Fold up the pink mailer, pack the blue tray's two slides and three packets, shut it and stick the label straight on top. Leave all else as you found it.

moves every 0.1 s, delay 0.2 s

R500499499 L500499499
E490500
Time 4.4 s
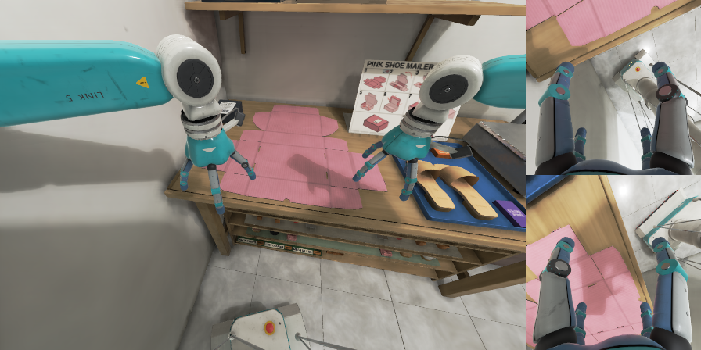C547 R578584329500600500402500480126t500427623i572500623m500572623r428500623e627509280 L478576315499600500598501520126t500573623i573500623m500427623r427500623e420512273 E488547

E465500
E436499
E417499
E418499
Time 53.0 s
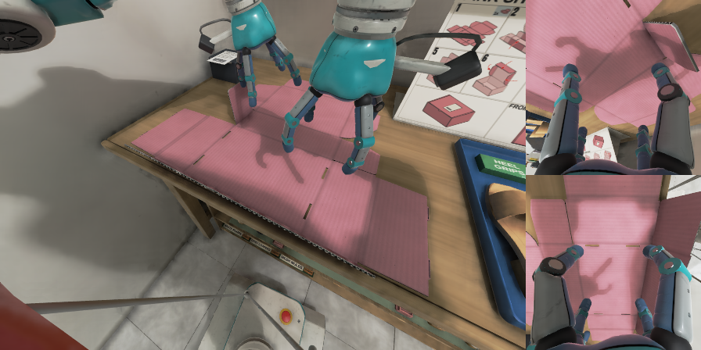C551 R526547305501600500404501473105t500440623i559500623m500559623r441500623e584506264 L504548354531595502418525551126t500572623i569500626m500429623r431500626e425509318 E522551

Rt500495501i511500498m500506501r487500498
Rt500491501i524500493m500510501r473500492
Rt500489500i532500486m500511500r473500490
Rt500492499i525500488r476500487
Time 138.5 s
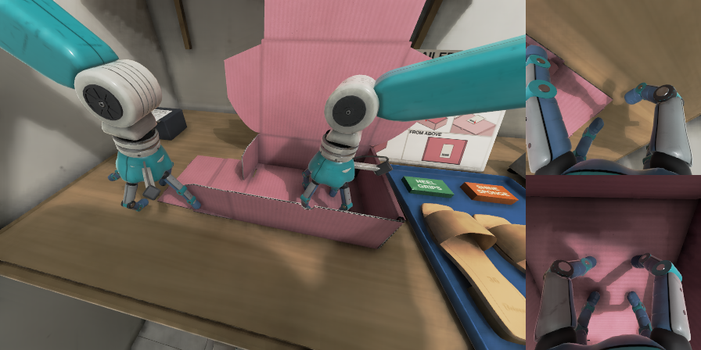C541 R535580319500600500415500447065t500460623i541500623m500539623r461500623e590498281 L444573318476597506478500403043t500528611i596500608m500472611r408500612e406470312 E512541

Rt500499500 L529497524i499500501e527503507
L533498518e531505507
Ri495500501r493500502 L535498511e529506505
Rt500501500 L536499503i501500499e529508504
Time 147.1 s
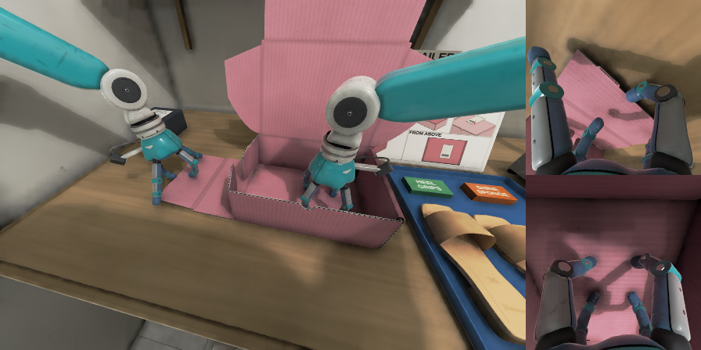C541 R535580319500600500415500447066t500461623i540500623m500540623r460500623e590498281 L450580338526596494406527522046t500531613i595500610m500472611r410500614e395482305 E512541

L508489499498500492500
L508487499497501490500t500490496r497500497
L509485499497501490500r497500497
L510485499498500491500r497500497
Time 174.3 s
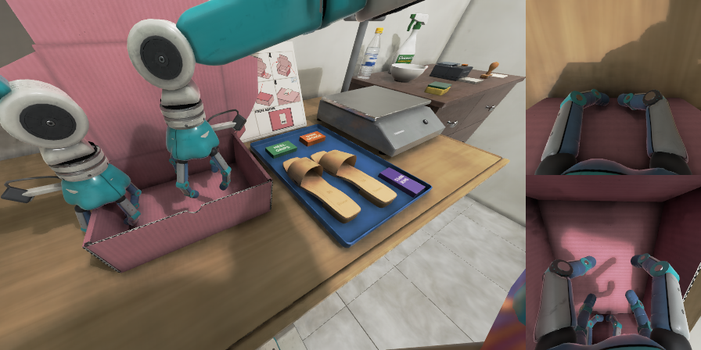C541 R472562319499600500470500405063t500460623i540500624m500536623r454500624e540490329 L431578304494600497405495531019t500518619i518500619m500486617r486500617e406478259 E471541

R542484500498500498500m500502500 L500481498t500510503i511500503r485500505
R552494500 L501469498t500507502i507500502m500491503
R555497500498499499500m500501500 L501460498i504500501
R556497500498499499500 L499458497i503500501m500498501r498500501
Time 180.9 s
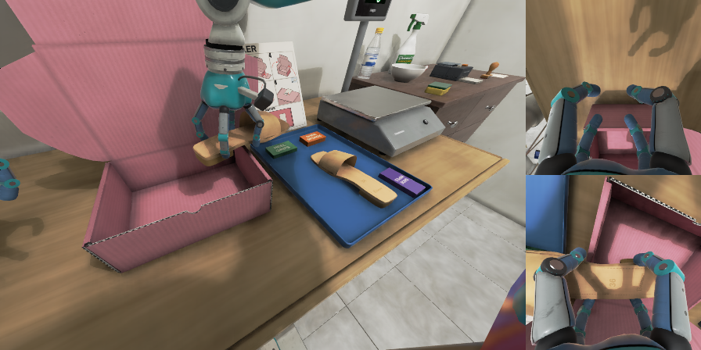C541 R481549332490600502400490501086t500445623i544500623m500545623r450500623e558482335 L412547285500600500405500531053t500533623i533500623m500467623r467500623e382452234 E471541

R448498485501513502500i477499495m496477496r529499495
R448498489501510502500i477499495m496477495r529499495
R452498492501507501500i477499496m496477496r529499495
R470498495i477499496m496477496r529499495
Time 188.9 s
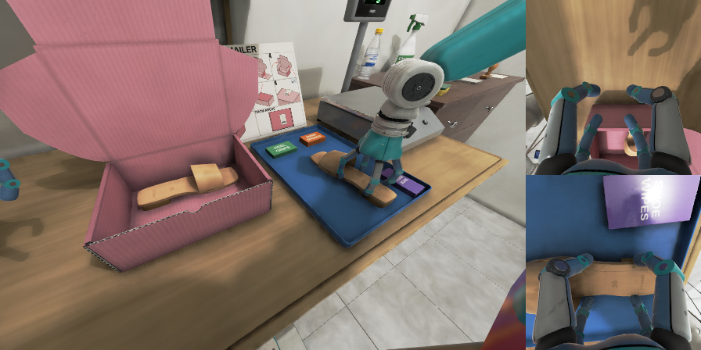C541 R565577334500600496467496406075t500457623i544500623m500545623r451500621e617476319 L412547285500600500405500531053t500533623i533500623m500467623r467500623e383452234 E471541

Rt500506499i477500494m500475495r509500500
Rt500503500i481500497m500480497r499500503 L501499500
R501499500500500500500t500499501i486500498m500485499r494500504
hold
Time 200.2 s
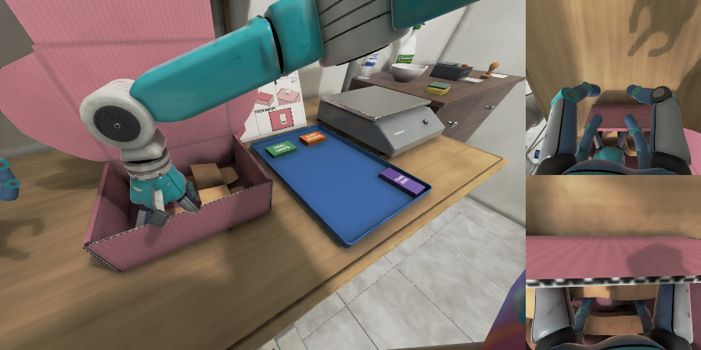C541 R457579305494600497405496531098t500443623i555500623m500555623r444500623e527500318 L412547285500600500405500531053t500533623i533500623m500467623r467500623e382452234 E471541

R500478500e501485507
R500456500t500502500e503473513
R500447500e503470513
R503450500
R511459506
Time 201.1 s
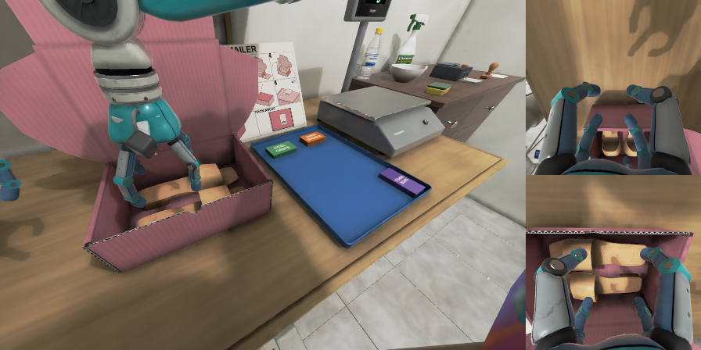C541 R463552309494600497405495530096t500446623i555500623m500555623r445500623e534485327 L412548285500600500405500531053t500533623i533500623m500467623r467500623e383452234 E471541

R543497526500499499500e543491513
R543497527501499499500
R543497527501499499500
R543497527
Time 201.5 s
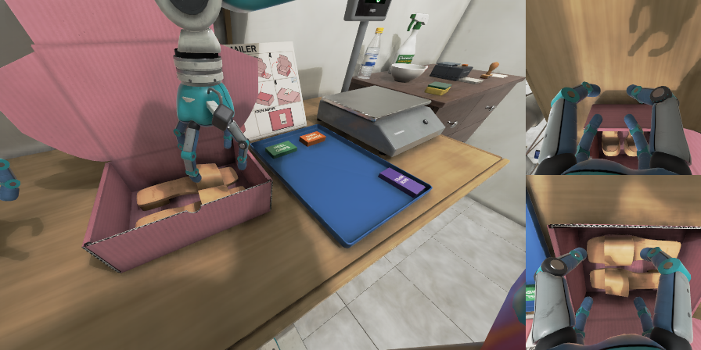C541 R481550321495600497405496530096t500445623i555500623m500555623r445500623e552482334 L412547285500600499405500531053t500533623i533500623m500467623r467500623e382451234 E471541

R543497527500499499500
R542498526
R541499526500499498500t500502500i498500500m500498500r502500500
R535502529t500505500i492500500m500492500r507500500e526492497
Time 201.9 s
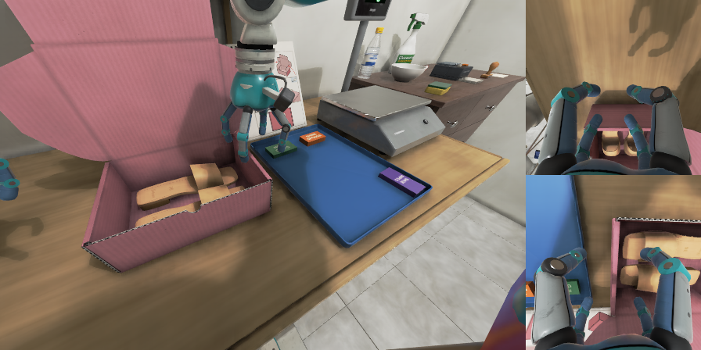C541 R500550333496600498404497528097t500445623i555500623m500555623r445500623e570479336 L412547285500600500405500531053t500533623i533500623m500467623r467500623e382451234 E471541

R528507532501500499500t500502500i498500500m500498500r502500500
R521513534501500499500t500506500i491500500m500490500r509500500
R514518536501499499500t500499500i502500500m500502500r498500500
R506522539
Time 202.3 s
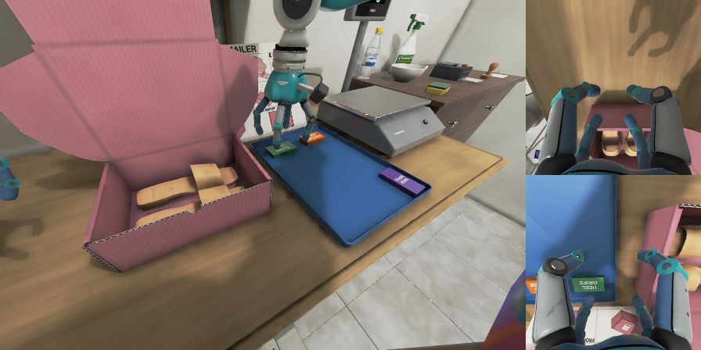C541 R514552346498600498404498528089t500448623i551500623m500551623r449500623e583476335 L412547285500600500405500531053t500533623i533500623m500467623r467500623e382452234 E471541

R502526540501499499500
R500527541501499499500
R500526538501499499500
R500515523
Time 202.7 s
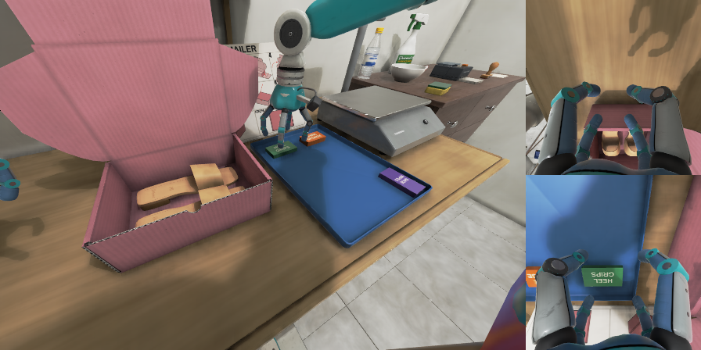C541 R517563363499600499404500526091t500447623i552500623m500552623r448500624e579482334 L412547285500600500405500531053t500533623i533500623m500467623r467500623e382452234 E471541

R500504507
hold
R500498499
R500501500
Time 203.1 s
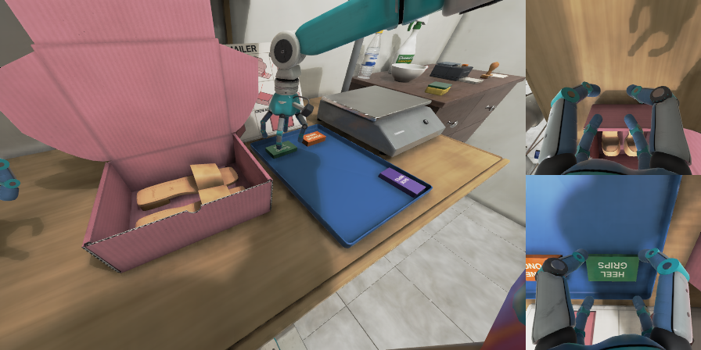C541 R517569372500600499403500526091t500447623i552500623m500552623r447500624e572488334 L412547285500600500405500531053t500533623i533500623m500467623r467500623e382452234 E471541

R500511501
R500521501
R500522501
R500518500
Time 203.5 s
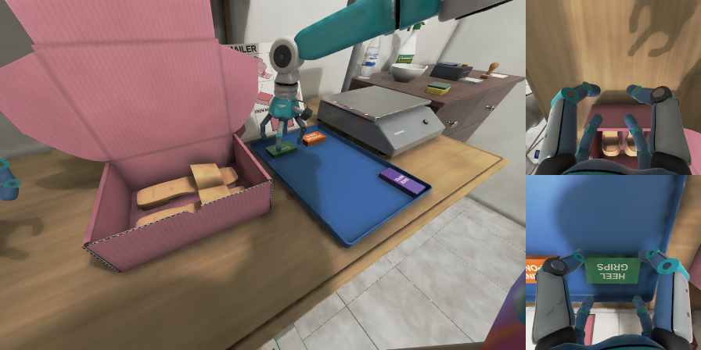C541 R517573372500600499403500526091t500447623i552500623m500552623r447500624e571490334 L412547285500600500405500531053t500533623i533500623m500467623r467500623e382452234 E471541

R500509499
hold
hold
Rt500505500i496500500m500496500r503500500
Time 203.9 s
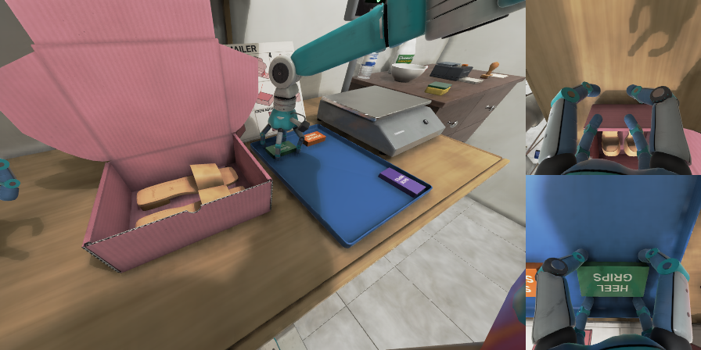C541 R516579372500600500403500526091t500447623i552500623m500552623r447500624e568495333 L412547285500600500405500531053t500533623i533500623m500467623r467500623e382452234 E471541

Rt500513500i488500500m500488500r511500500
Rm500488500
Ri488500500m500488500r511500500
Rt500500499i495500500m500499500r510500500
Rt500504499i493500499m500493499r507500499
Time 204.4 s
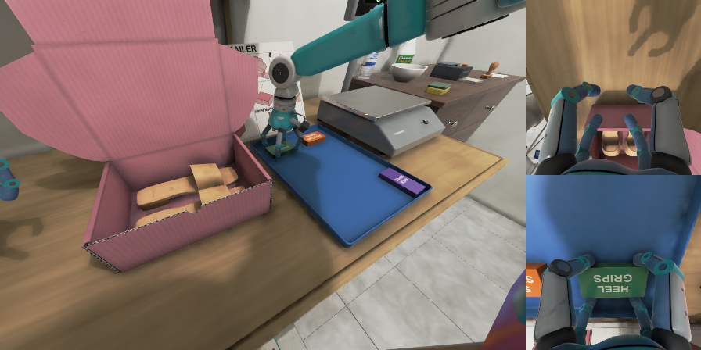C541 R516579372500600500403500526072t500458624i543500623m500543623r455500624e568495333 L412547285500600500405500531053t500533623i533500623m500467623r467500623e382452234 E471541

Rt500510498i485500497m500485497r513500497
Rt500516497i478500495m500478495r519500496
Rr519500496
Rt500514497
Rt500513497
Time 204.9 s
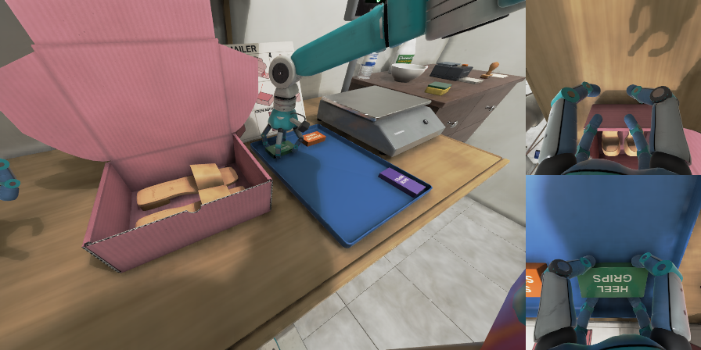C541 R516579372500600500403500526067t500460623i541500623m500540623r459500623e568495333 L412547285500600500405500531053t500533623i533500623m500467623r467500623e382452234 E471541

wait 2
R500477499e506484504
R500457496500499500500
R501454489500491500500
R501466480500481500500
R501474474500474500500
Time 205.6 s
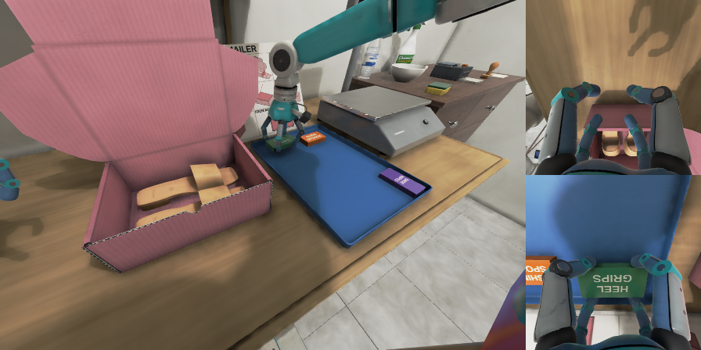C541 R516570372500600500403500525067t500460623i541500623m500540623r459500623e571489334 L412547285500600500405500531053t500533623i533500623m500467623r467500623e383452234 E471541

R501479469500469500500
R500482466500467500500
R499482467500467500500e509487500
R496484468499467500500e505488500
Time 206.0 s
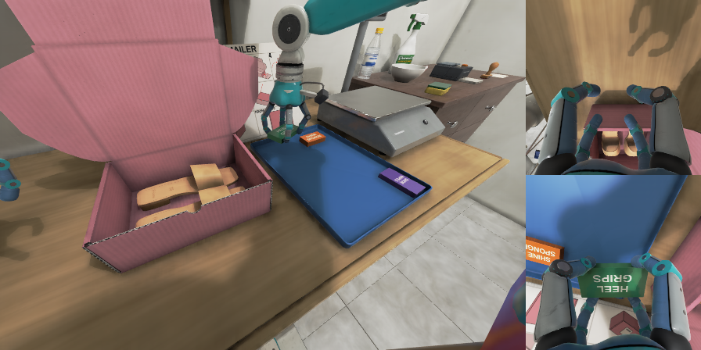C541 R517559362500600500401500489067t500460623i541500623m500540623r459500623e580481335 L412548285500600499405500531053t500533623i533500623m500467623r467500623e383452234 E471541

R492486470499468500500e499490501
R485488471500474500500
R477490470500479500500
R466493472499484500500i480499495m501481495r518499496
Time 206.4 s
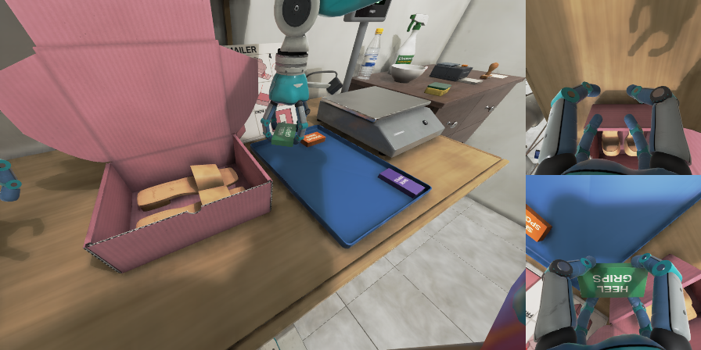C541 R514553348500600500417500444067t500460623i541500623m500540623r459500623e582476335 L412548285500600500405500531053t500533623i533500623m500467623r467500623e382452234 E471541

R459497475499488500500i480499495m501481495r518499496
R455499478500489500500i480499495m501481496r518499496
R454499479500489500500i480499495m501481496r518499496
R453500478500489500500i480499495m501481496r518498496
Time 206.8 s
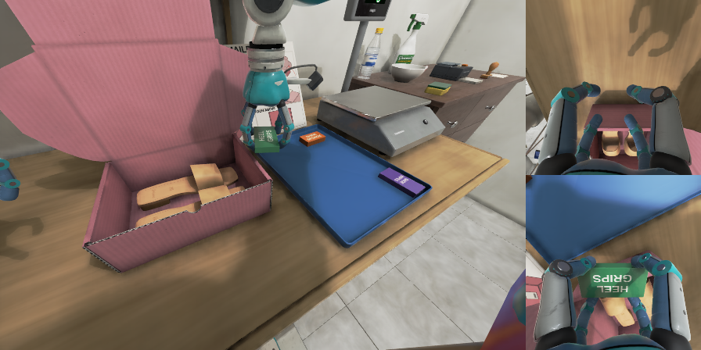C541 R501550336500600500435500424067t500460623i541500623m500540623r459500623e571477336 L412547285500600500405500531053t500533623i533500623m500467623r467500623e382452234 E471541

R452500477501489500500i480498495m501481496r518498496e452502492
R452500478501488500500i480498495m501481496r518498496
R452499478500488501500i480498495m501481496r518498496
R452499478500489501500i480498495m502481496r518498496
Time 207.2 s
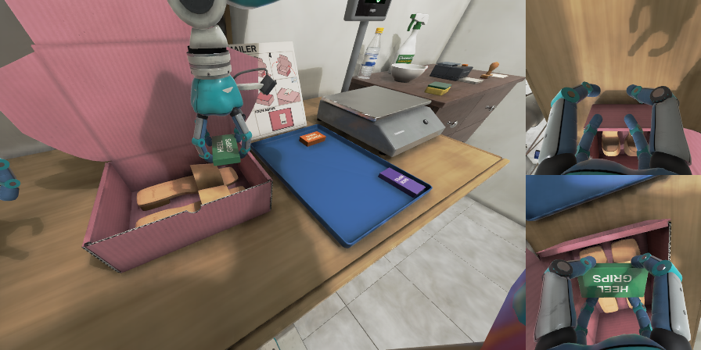C541 R480550327501600500449500414067t500460623i540500623m500540623r459500623e550479334 L412547285500600500405500531053t500533623i533500623m500467623r467500623e382452234 E471541

R453501478500489500500i480498495m502481496r518498496
R454506478500491500500i480498495m502481496r518498496
R458509479500494501500i480498495m502481496r518498496
R475506487501497501500i480498495m502481495r518498496
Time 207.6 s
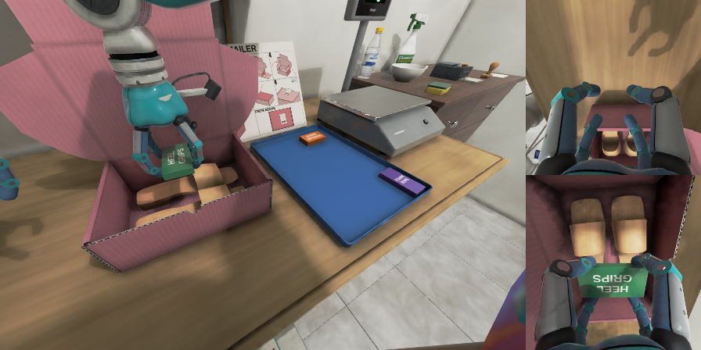C541 R460551318501600500464500407067t500460623i540500623m500540623r459500623e529481326 L412547285500600500405500531053t500533623i533500623m500467623r467500623e382451234 E471541

Ri480498495m502481495r518498496
R501499500i480498495m502481496r518498496
Ri480498495m502481496r518498496
R500502499i480498495m502481496r518498496
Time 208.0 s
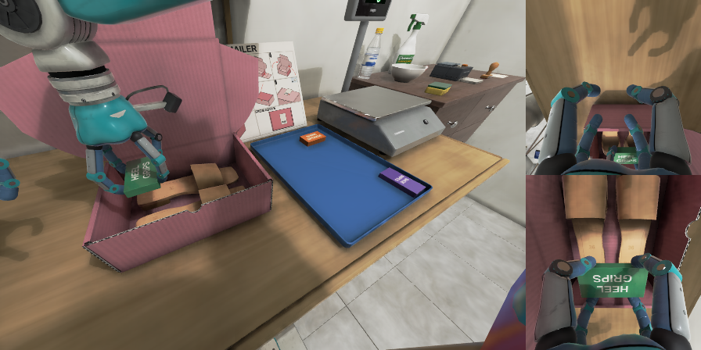C541 R448554312501600500469500405067t500460623i540500623m500540623r459500623e518484317 L412547285500600500405500531053t500533623i533500623m500467623r467500623e383451234 E471541

R501516499i480498495m502481496r518498496
R502531499i480498495m502481496r518498496e497516493
R501536499i480498495m502481496r518497496
R500531499i480497495m502481495r518497496
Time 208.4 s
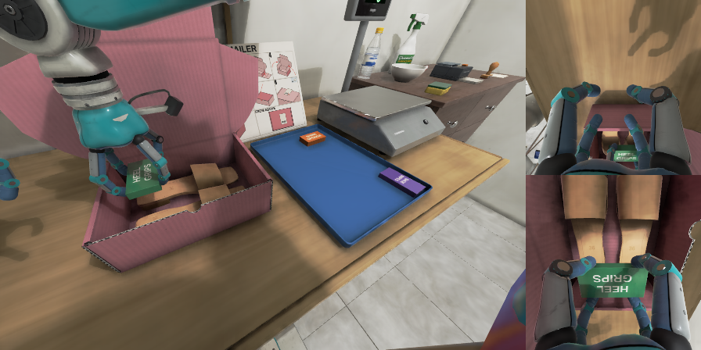C541 R448557312500600500469500405067t500460623i540500623m500540623r459500623e518486317 L412547285500600500405500531053t500533623i533500623m500467623r467500623e382452234 E471541

R500521499i480497495m502481495r518497496
R501512500t500510498i485498497m502485497r514498497
R501505499t500503500i495499500m501495500r505499500
Rt500499500i501500500m500501500r499500500
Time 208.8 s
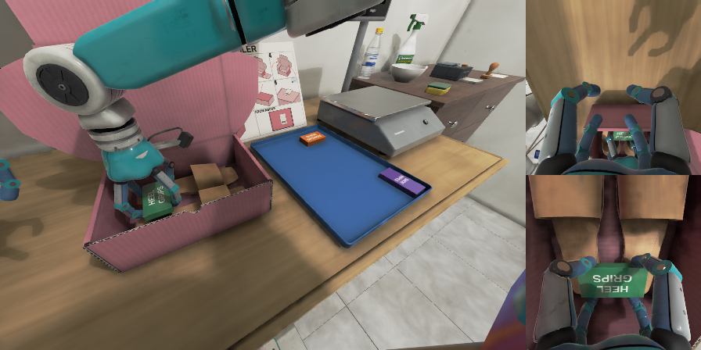C541 R448571312500600500469500405067t500460623i540500623m500540623r459500623e517494313 L412547285500600500405500531053t500533623i533500623m500467623r467500623e383452234 E471541

Rt500498500i502500500m500502500r498500500
Rt500497500i503500500m500503500r497500500
Rt500496500i503500500m500504500r496500500
Rt500493500i507500500m500507500r493500500
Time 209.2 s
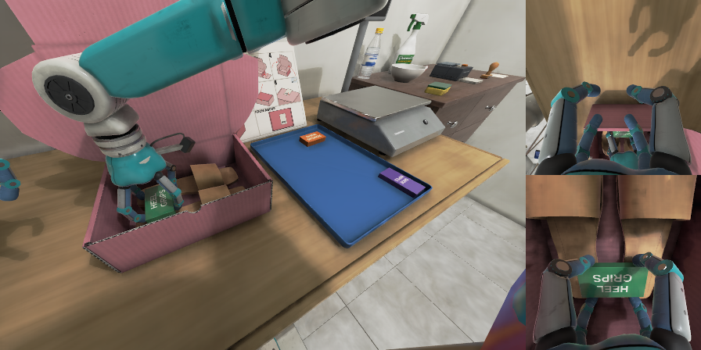C541 R448573312500600500469500405072t500457623i543500623m500543623r456500623e517495313 L412547285500600500405500531053t500533623i533500623m500467623r467500623e382452234 E471541

hold
Ri504500500m500504500r497500500
Rt500499500m500501500
hold
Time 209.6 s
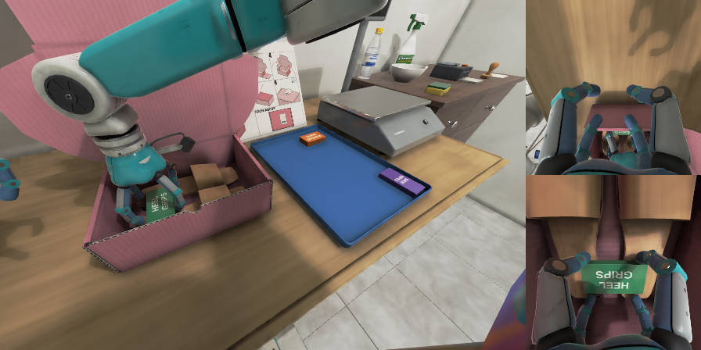C541 R448572312500600500469500405085t500450623i549500623m500549623r450500623e517495313 L412547285500600500405500531053t500533623i533500623m500467623r467500623e382452234 E471541

hold
R500476500
R501455500
R506450502500502500500e511469518
R515459505500505500500
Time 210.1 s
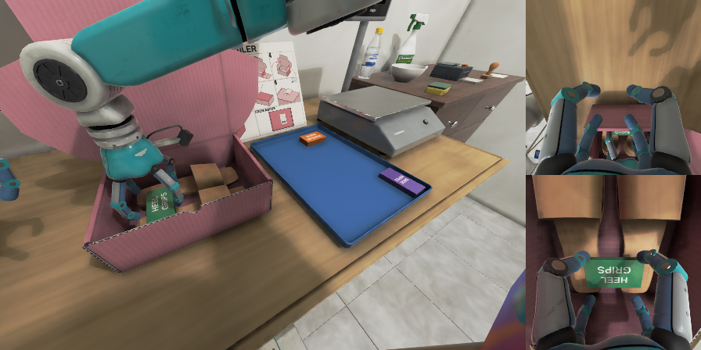C541 R448566312500600500469500405086t500450623i550500623m500550623r450500623e517493314 L412547285500600499405500531053t500533623i533500623m500467623r467500623e383452234 E471541

R529474512500510500500
R542488517499515500500
R549496520499518499500
R550497521500518499500
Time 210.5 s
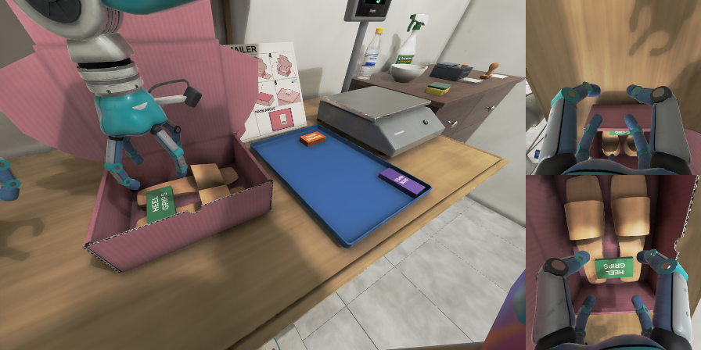C541 R457552316500600501459501409086t500450623i550500623m500550623r450500623e525482323 L412548285500600500405500531053t500533623i533500623m500467623r467500623e383452234 E471541

R549497521500518500500
R549497521500518500500e547494514
R549497521500518500500e546492510
R550497521500518499500e548492507
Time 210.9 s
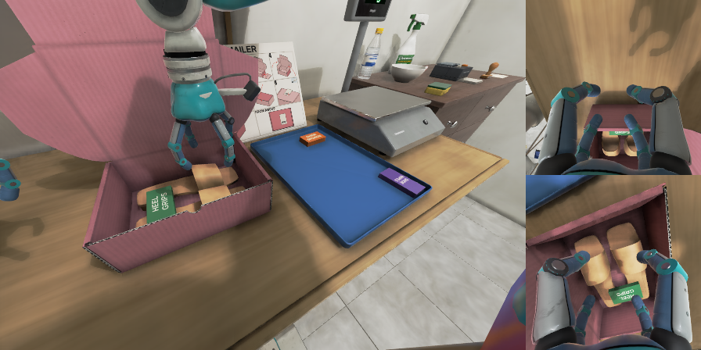C541 R478551326500600500436500423086t500450623i550500623m500550623r450500623e546481333 L412548285500600500405500531053t500533623i533500623m500467623r467500623e383452234 E471541

R550497520499518499500e547492504
R549498521499518500500
R546499523500518500500
R545501526500518500500
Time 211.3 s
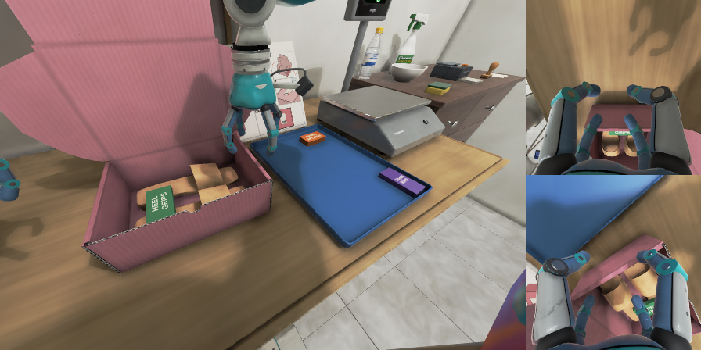C541 R500550335500600500418500443086t500450623i550500623m500550623r450500623e567477336 L412547285500600499405500531053t500533623i533500623m500467623r467500623e382451234 E471541

R540505529500517500500
R536509533500516499500
R532513538500516499500
R528515540500516500500
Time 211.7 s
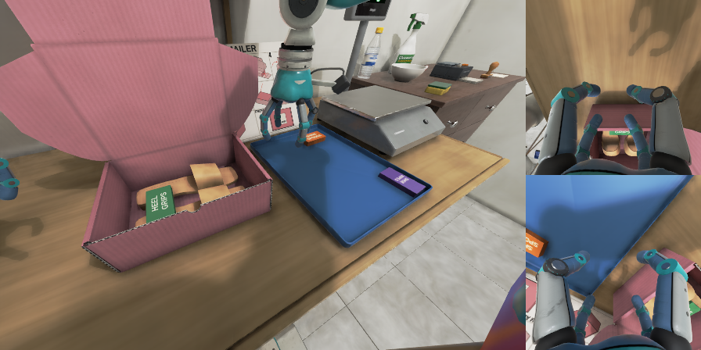C541 R518552347500600500406500467086t500450623i550500623m500550623r450500623e584475334 L412547285500600500405500531053t500533623i533500623m500467623r467500623e382451234 E471541

R528517542501516500500
R527517542501516500500e500508499
R526517542500516500500
R526517542500516500500
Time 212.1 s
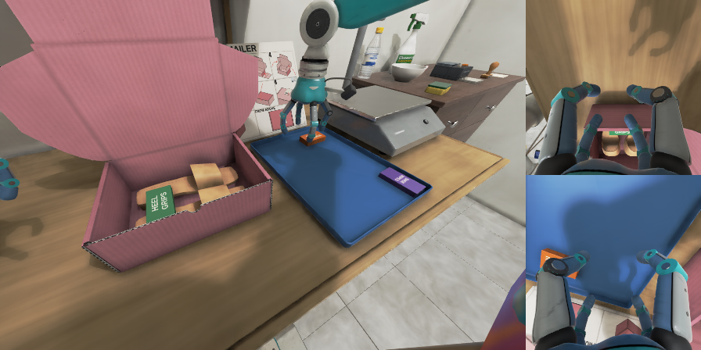C541 R531559365500600500400500491086t500450623i550500623m500550623r450500623e590479333 L412547285500600500405500531053t500533623i533500623m500467623r467500623e382451234 E471541

R527518542501516500500
R525516539501515500500
R516509524501509500500
R506502508
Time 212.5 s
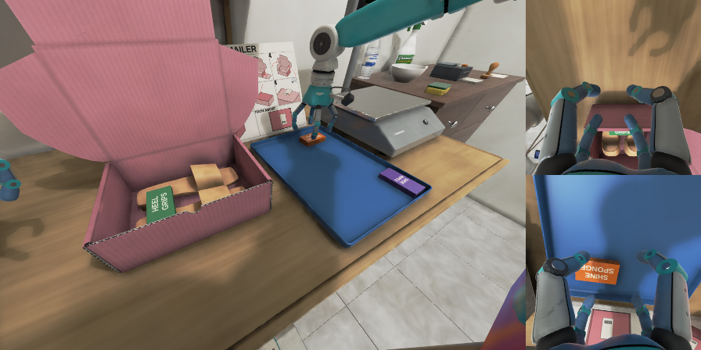C541 R542568384500600499401500515086t500450623i550500623m500550623r450500623e586485333 L412548285500600500405500531053t500533623i533500623m500467623r467500623e382452234 E471541

hold
hold
hold
R500510500500503500500
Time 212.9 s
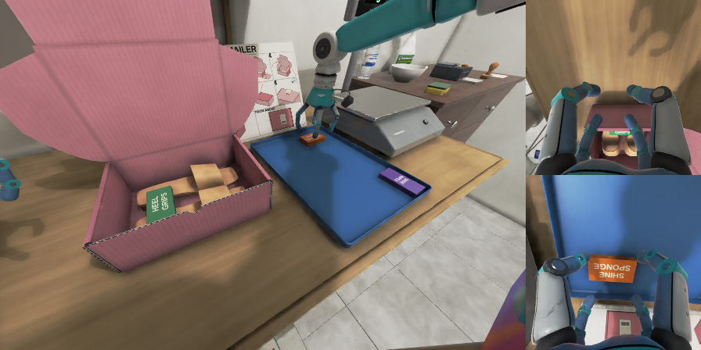C541 R545569388500600500402500520086t500450623i550500623m500550623r450500623e583488333 L412548285500600500405500531053t500533623i533500623m500467623r467500623e382452234 E471541

R500521501500506500500
R500523500
R500518500
R500509500
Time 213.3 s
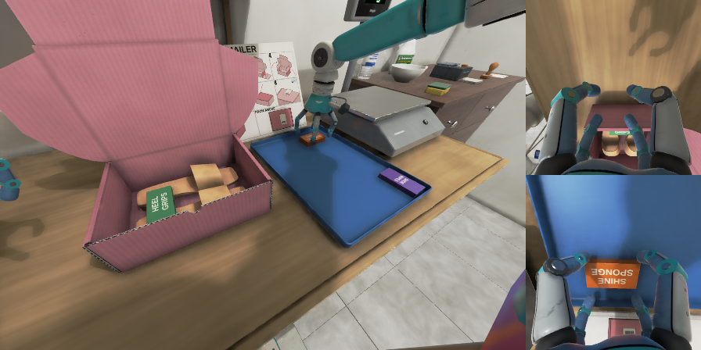C541 R545576388500600499403500525086t500450623i550500623m500550623r450500623e580491332 L412548285500600500405500531053t500533623i533500623m500467623r467500623e382452234 E471541

hold
R501499499
Rt500505500i496500500m500496500r504500500
Rt500512500i488500500m500488500r512500500
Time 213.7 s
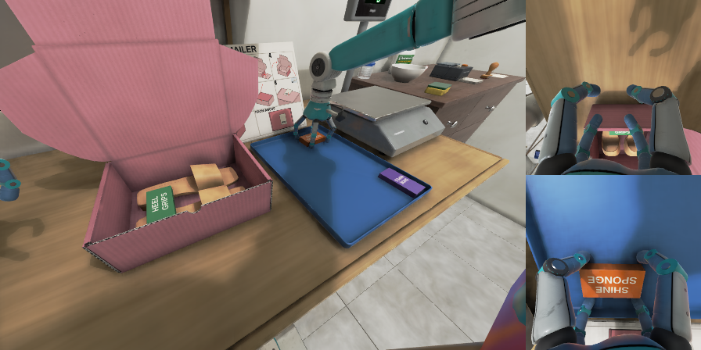C541 R545579388500600500403500525086t500450623i550500623m500550623r450500623e578495332 L412548285500600500405500531053t500533623i533500623m500467623r467500623e382452234 E471541

Rt500512500m500488500
Rt500512500i488500500m500488500r512500500
Rt500503499i496500499m500496499r504500499
Rt500507499i489500498m500489498r511500498
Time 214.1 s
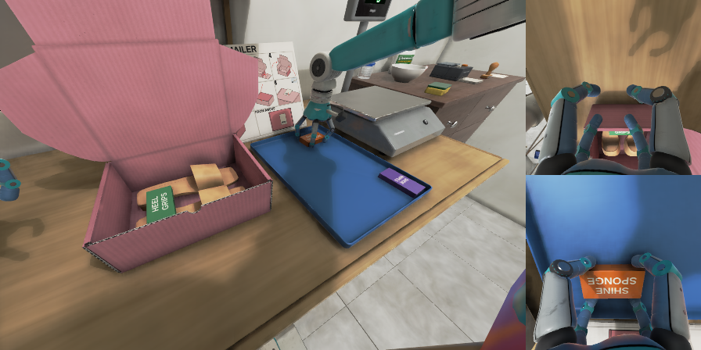C541 R545580388500600500403500525066t500461623i540500623m500540623r459500623e578495332 L412548285500600500405500531053t500533623i533500623m500467623r467500623e382452234 E471541

Rt500512497i482500495m500482495r519500495
Rt500514497i480500495m500480495r521500495
Rt500514496r518500495
Rt500513496
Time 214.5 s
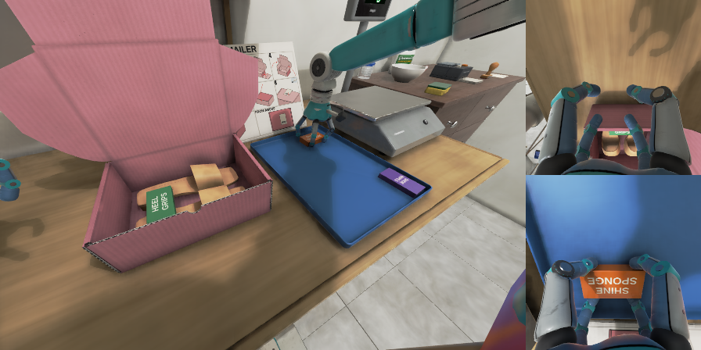C541 R545580388500600500403500525061t500463623i538500623m500537623r463500623e578495332 L412548285500600500405500531053t500533623i533500623m500467623r467500623e382452234 E471541

hold
Rr518500495
hold
R500495499
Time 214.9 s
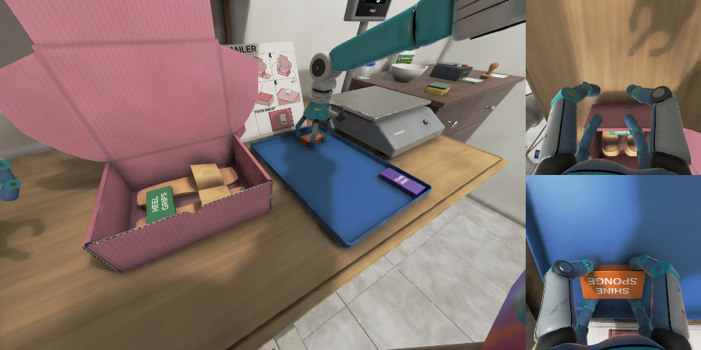C541 R545580388500600500403500525060t500463623i537500623m500537623r463500623e578495332 L412548285500600500405500531053t500533623i533500623m500467623r467500623e382452234 E471541

R500477499
R499459497e518471504
R493457487500493500500
R487467475500485500500
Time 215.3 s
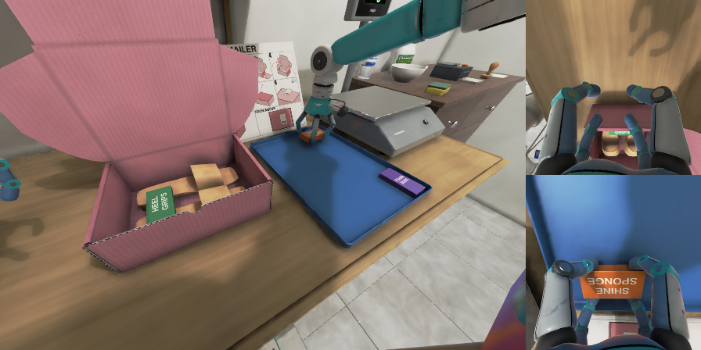C541 R545573388500600500403500525060t500463623i537500623m500537623r463500623e580492332 L412548285500600499405500531053t500533623i533500623m500467623r467500623e383452234 E471541

R480476466500479500500
R476482460500475500500
R474484456499473500500
R475485457499474500500
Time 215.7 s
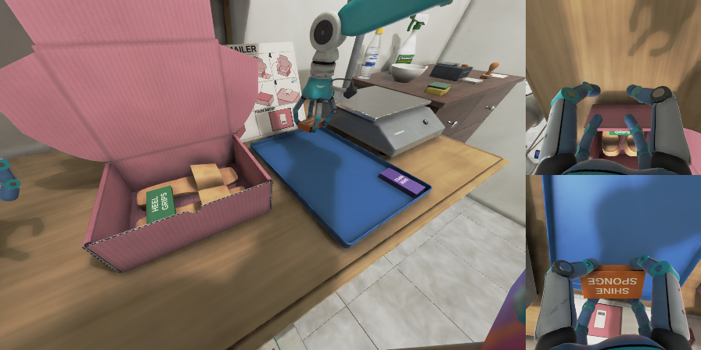C541 R538561377500600500400500501060t500463623i537500623m500537623r463500623e588481333 L412547285500600499405500531053t500533623i533500623m500467623r467500623e382452234 E471541

R474485456499473500500e499489501
R474485457500473500500
R472485459500474500500
R470488461499475500500
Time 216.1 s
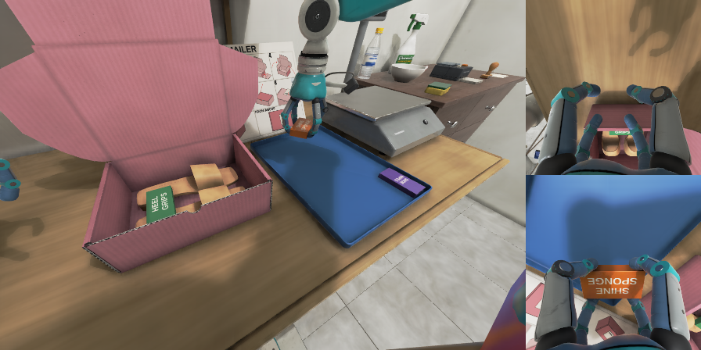C541 R526555358501600500408501461060t500463623i537500623m500537623r463500623e590477333 L412548285500600499405500531053t500533623i533500623m500467623r467500623e382452234 E471541

R466491465499478500500
R462493469500483500500
R458496473500487500500
R456498476499488501500e458505503
